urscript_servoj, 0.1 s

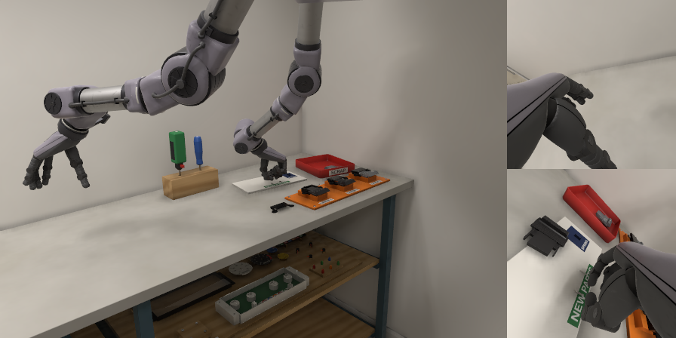R joints -1 22 49 0 -80 134, 183 -558 825, -8 7 -99, -78 -63 2, 2, tips 16 34 108, 22 59 110, 5 43 74, -11 40 66, -27 37 59. L joints 29 -15 55 160 49 -169, 623 5 996, 0 0 -100, -100 0 0, 96, tips 15 12 123, 26 -105 124, 5 -106 125, -16 -106 122, -40 -102 103. Torso joints 788. Base. Camera -12 842 1298, 18 -94 -29, -98 -18 -3
servoj([-0.0244, 0.3821, 0.8509, -0.0027, -1.3904, 2.3307]) # right
rq_move(250) # right
set_thumb([0.016, 0.034, 0.108]) # right
set_index([0.022, 0.059, 0.110]) # right
set_middle([0.005, 0.043, 0.074]) # right
set_ring([-0.011, 0.040, 0.066]) # right
set_little([-0.027, 0.037, 0.059]) # right
servoj([0.5058, -0.2623, 0.9623, 2.7921, 0.8483, -2.9425]) # left
rq_move(0) # left
set_thumb([0.015, 0.012, 0.123]) # left
set_index([0.026, -0.105, 0.124]) # left
set_middle([0.005, -0.106, 0.125]) # left
set_ring([-0.016, -0.106, 0.122]) # left
set_little([-0.040, -0.102, 0.103]) # left
set_torso([0.788])
set_base([0.000, 0.000, 0.0000])

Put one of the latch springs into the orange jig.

servoj([0.0184, 0.3758, 0.7682, -0.0122, -1.3505, 2.3297]) # right
rq_move(251) # right
set_middle([0.005, 0.043, 0.075]) # right
servoj([0.5070, -0.2621, 0.9613, 2.7923, 0.8481, -2.9424]) # left
